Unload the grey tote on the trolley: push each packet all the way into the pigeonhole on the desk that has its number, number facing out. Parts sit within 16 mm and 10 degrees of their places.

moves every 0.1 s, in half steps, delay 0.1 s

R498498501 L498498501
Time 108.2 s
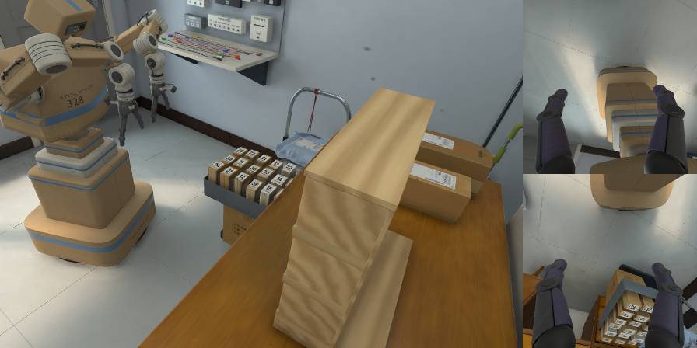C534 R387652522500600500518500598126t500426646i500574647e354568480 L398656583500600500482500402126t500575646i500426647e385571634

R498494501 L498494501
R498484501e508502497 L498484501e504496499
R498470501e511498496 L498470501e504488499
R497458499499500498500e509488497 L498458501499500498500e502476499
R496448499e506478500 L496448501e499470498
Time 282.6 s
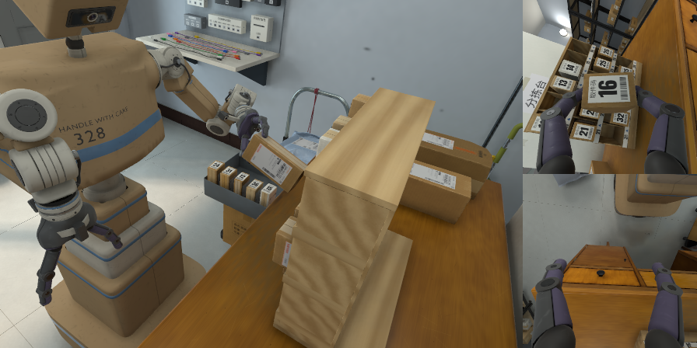C534 R430624343500600500549500587126t500426646i500574647e384546318 L506597418523505403465594496064t500540646i500459646e473631521

L452458402497502480500
L451450405497500480500
L451444407499500479500
L452440409500500481500
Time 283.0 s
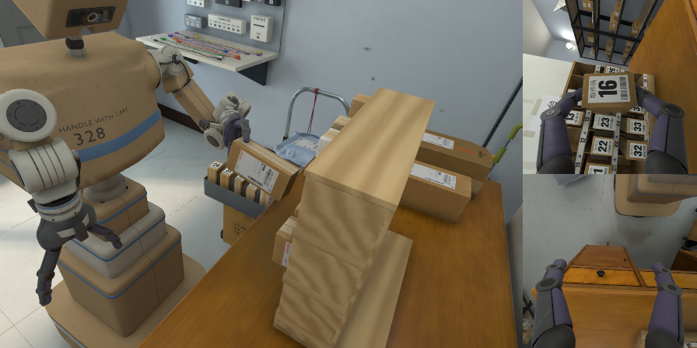C534 R430624343500600500549500587126t500426646i500574647e384546318 L496588395522499402481598495064t500540646i500459646e475632494

L455434412500498481500
L456430414502498482500
L460432421504496486500
L464434424506494487500
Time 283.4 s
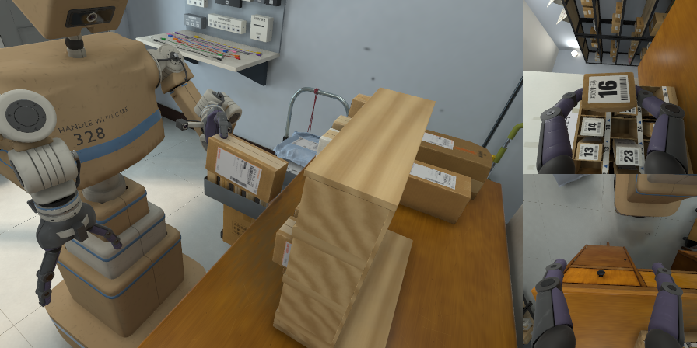C534 R430624342500600500549500587126t500426646i500574647e384546318 L487575377522498403494600496064t500540646i500459646e475624472

L473446439505494490500
L481458458504496494500
L490476478503496497500
L494488494
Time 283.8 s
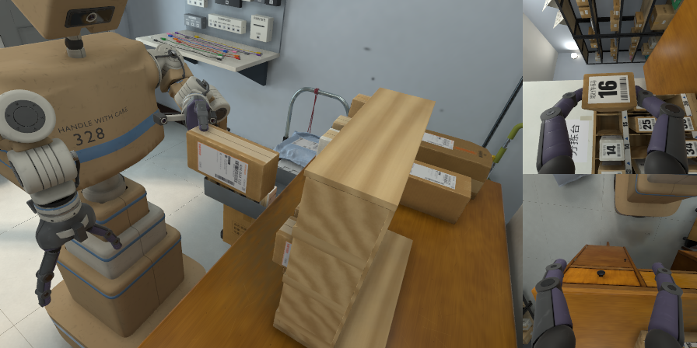C534 R430624342500600500549500587126t500426646i500574647e384546318 L483566365525500403500600500064t500540646i500459646e474617463

hold
hold
hold
hold
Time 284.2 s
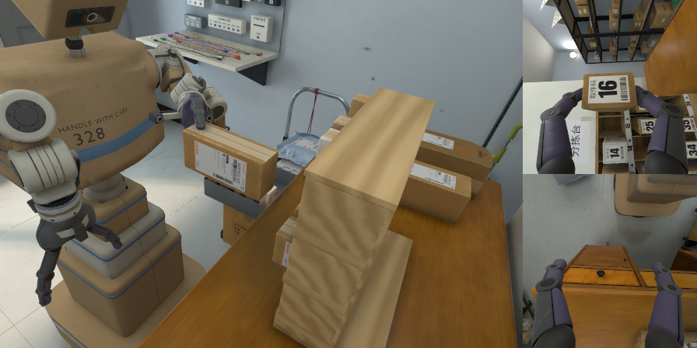C534 R430624343500600500549500587126t500426646i500574647e384546318 L482565364526501403500600501064t500540646i500459646e474616461

L499496504
L500496506
hold
hold
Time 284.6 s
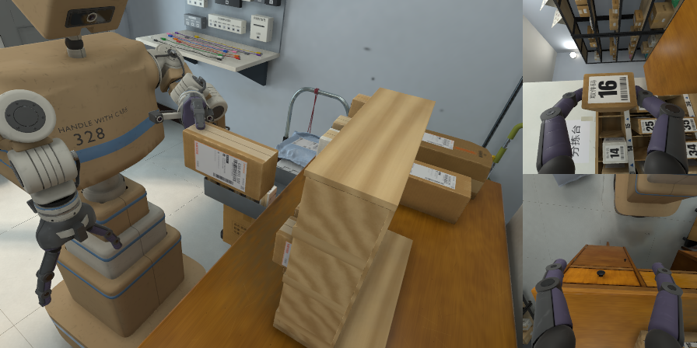C534 R430624342500600500549500587126t500426646i500574647e384546318 L482565364526501403500600501064t500540646i500459646e474616461

hold
L519494494
L539492485
L554492478499500498500
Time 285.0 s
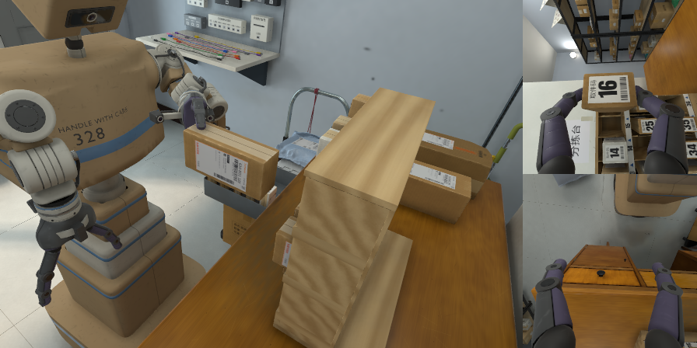C534 R430624342500600500549500587126t500426646i500574647e384546318 L485565363526501403500600501064t500540646i500459646e476614461

L559494474
L567494467497500499500
L574496462
L579500458
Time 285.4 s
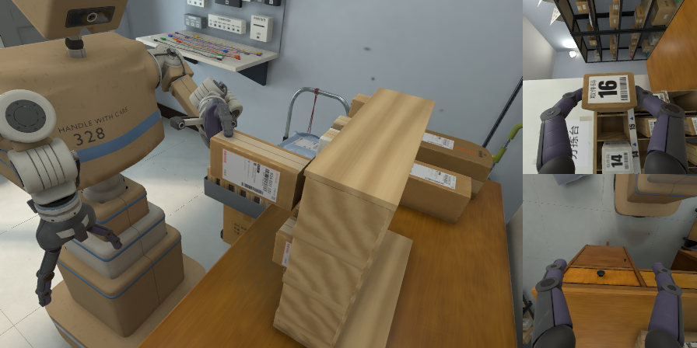C534 R430624342500600500549500587126t500426646i500574647e384546318 L498564356526500403501600500064t500540646i500459646e479609460

L584506455
L577506459
L563504468t500475495i500539489
L547498478t500491499i500514498
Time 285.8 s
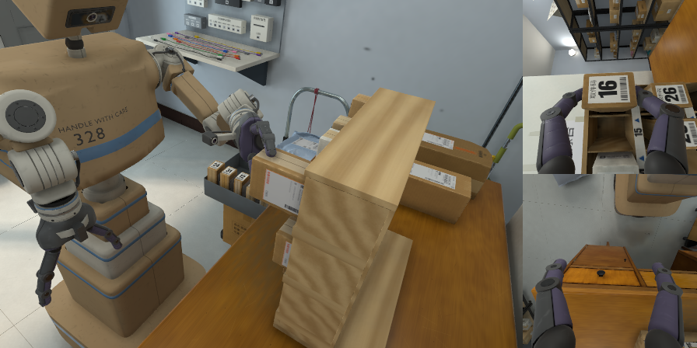C534 R430624342500600500549500587126t500426646i500574647e384546318 L512566347526500403501600500064t500540646i500459646e481602458

L531496485t500501500i500499500
L517496494t500503500i500497500
L506496500t500504500i500495500
Lt500507500i500493500
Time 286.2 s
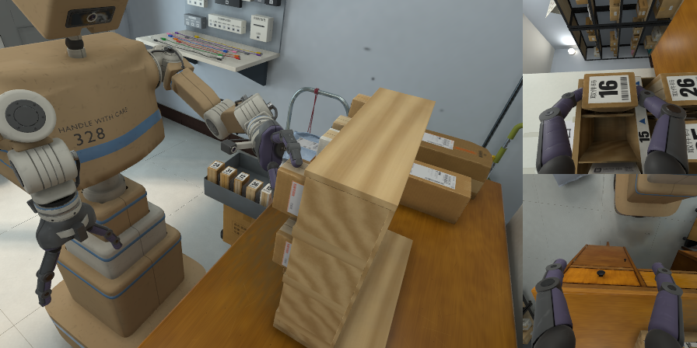C534 R430624342500600500549500587126t500426646i500574647e384546318 L520566343526500403501600500071t500544646i500456647e483595456

L497498503t500506500i500495500
L485498511i500498500
L471498520t500501500
L458502538501500502500t500499500
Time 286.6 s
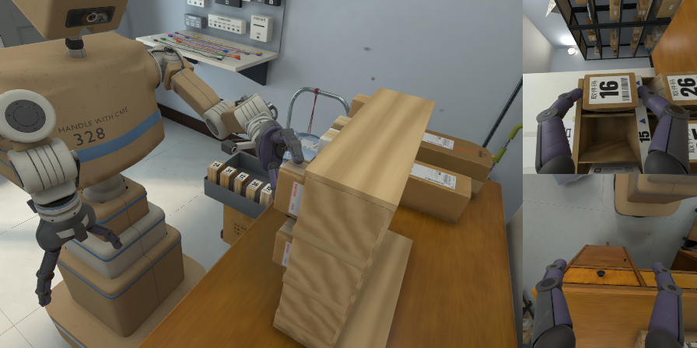C534 R430624342500600500549500587126t500426646i500574647e384546318 L518566344526500403501600500083t500550646i500451647e482598457

L452508552500498506500
L467522577496494514500
L492538596493492522500t500495500i500505500
L514550603490490527500
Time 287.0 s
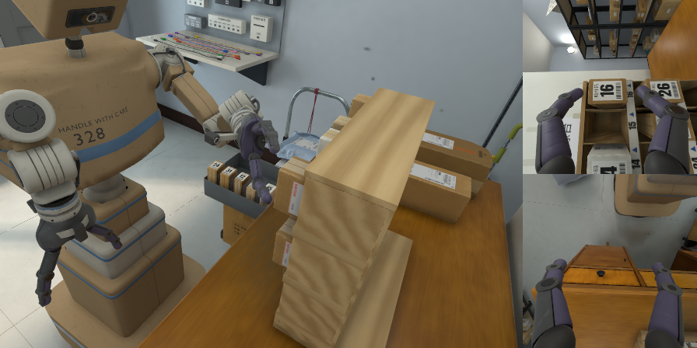C534 R430624342500600500549500587126t500426646i500574647e384546318 L511568353528500404496600499082t500549646i500451647e481608461

L526552603489488531500
L531552597489486531500t500498500i500502500
L535556598491486530500t500503500
L534554594491486529500t500496500i500511499
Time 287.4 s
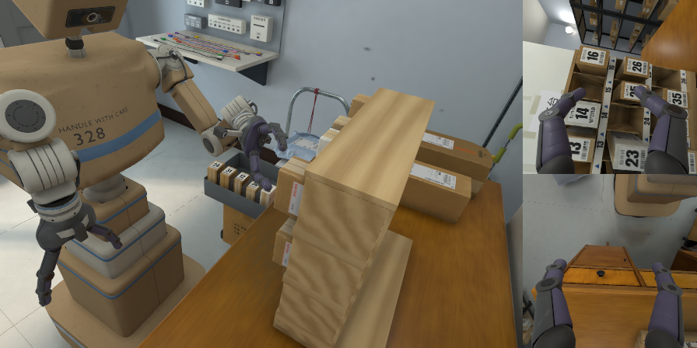C534 R430624342500600500549500587126t500426646i500574647e384546318 L516579374536500407477597491072t500545646i500456647e476623473

L535556596491484529500t500499500i500502500
L533556597491482529500t500491499i500510499
L530556595491482530500t500501500i500495500
L528556596491482530500
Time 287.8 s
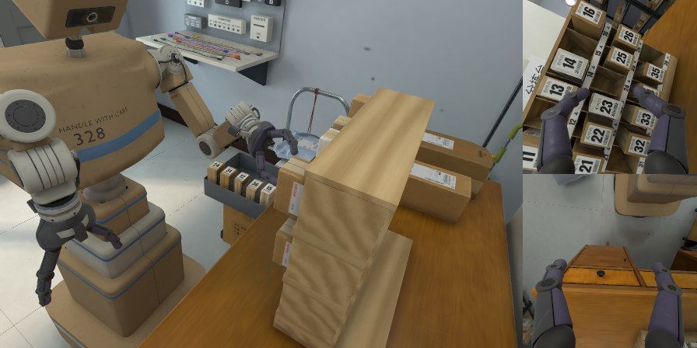C534 R430624343500600500549500587126t500426646i500574647e384546318 L523591393546503411459589482064t500542646i500462646e471633486

L525558599489480531500t500504501
L523556598489480529500
L519558599491480529500
L516558598491480529500
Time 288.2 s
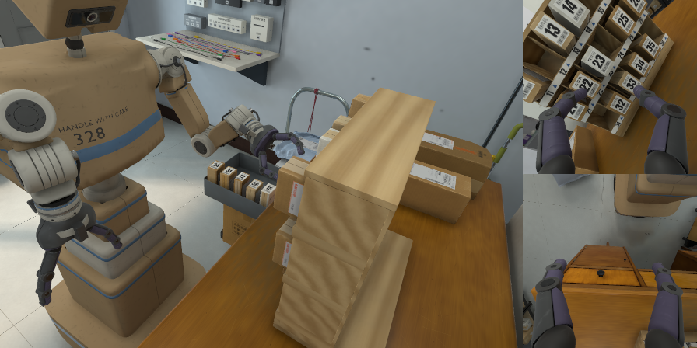C534 R430624343500600500549500587126t500426646i500574647e384546318 L529603413556508418444577469070t500544646i500457646e463640499

L513560595491480530500
L511560594491478530500
L509562594493478530500
L506564593493478530500
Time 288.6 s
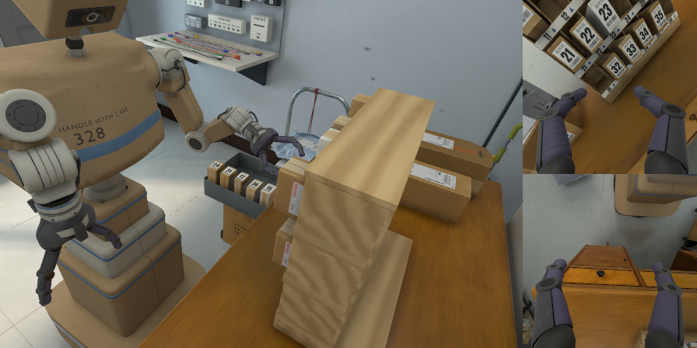C534 R430624343500600500549500587126t500426646i500574647e384546318 L532616433565516426435562456071t500544646i500457646e454643512

L504566592493478530500
L500568589495480529500
L496572588496480531500
L495570584498480530500
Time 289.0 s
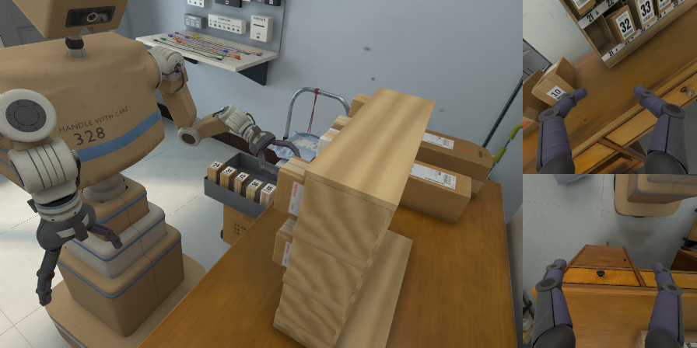C534 R430624343500600500549500587126t500426646i500574647e384546318 L533631452571527435431545444071t500544646i500457646e445644523

L493574585498478530500
L490574584500478530500
L489574580500480530500
L488574582500480530500
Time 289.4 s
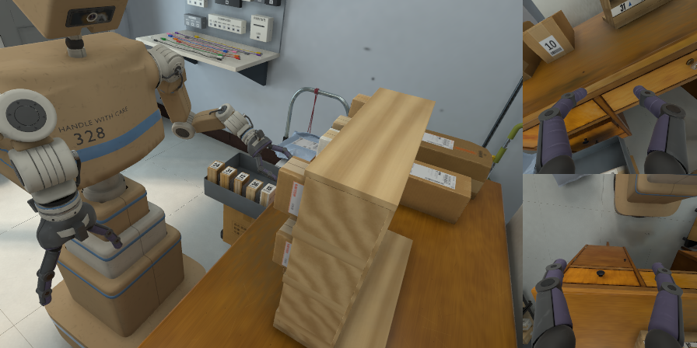C534 R430624343500600500549500587126t500426646i500574647e384546318 L532649472572543446432527432071t500544646i500457646e435641534

L487574580500480530500
L485576581502480531500
L485574579501482529500e489490518
L483574580501482529500
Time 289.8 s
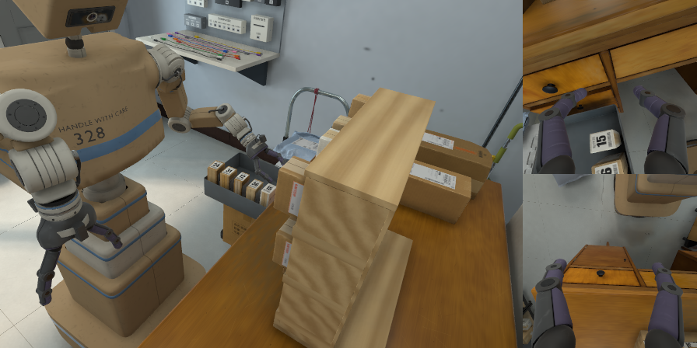C534 R430624343500600500549500587126t500426646i500574647e384546318 L530663486569556454437515424071t500544646i500457646e431639538

L483570573499482528500
L486556558499484523500
L488542544500488519500
L492524526
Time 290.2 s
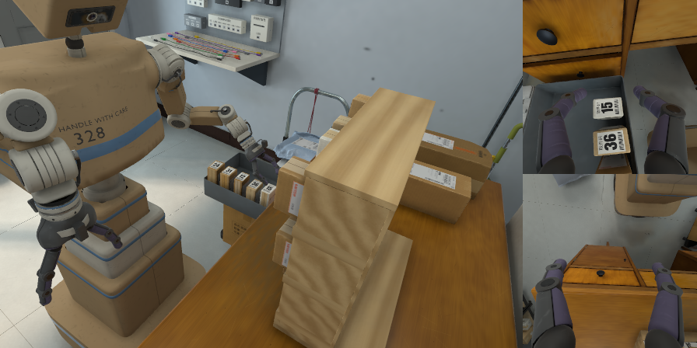C534 R430624343500600500549500587126t500426646i500574647e384546318 L526679502561569462446502416071t500544646i500457646e430637542

L496510512501498504500
L499500503
hold
hold
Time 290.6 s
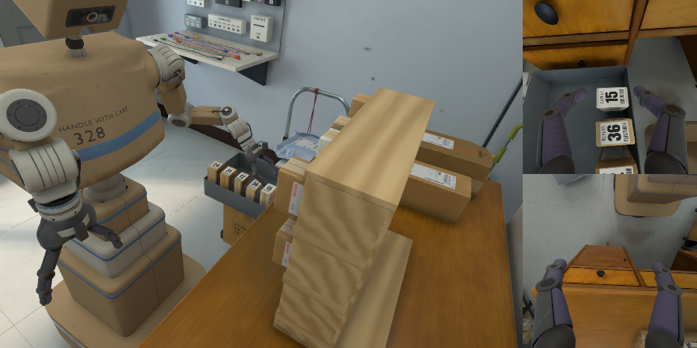C534 R430624343500600500549500587126t500426646i500574647e384546318 L526682505560572464447501415071t500544646i500457646e430636542

hold
hold
L499496496
hold
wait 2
